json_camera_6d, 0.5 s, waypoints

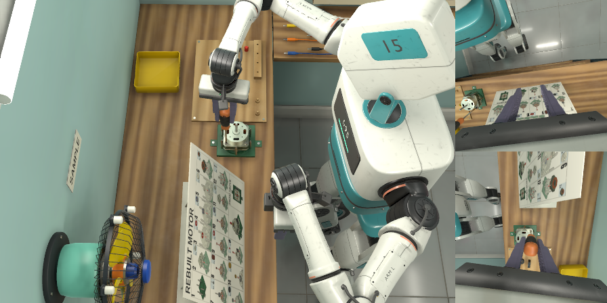R -7 -99 1582, 1 46 89, -99 -15 9, 31. L 128 179 1366, 0 46 89, -2 89 -46, 51. Base. Camera 1578, -1 -46 -89
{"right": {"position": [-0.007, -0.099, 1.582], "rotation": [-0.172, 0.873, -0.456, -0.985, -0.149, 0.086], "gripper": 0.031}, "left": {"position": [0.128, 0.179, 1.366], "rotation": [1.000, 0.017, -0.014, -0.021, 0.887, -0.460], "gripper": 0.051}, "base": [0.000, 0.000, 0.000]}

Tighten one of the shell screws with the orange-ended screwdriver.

{"right": {"position": [-0.011, -0.101, 1.584], "rotation": [-0.969, 0.221, -0.112, -0.248, -0.858, 0.451], "gripper": 0.022}, "left": {"position": [0.127, 0.179, 1.366], "rotation": [1.000, 0.017, -0.014, -0.021, 0.887, -0.461], "gripper": 0.051}, "base": [0.000, 0.000, 0.000]}
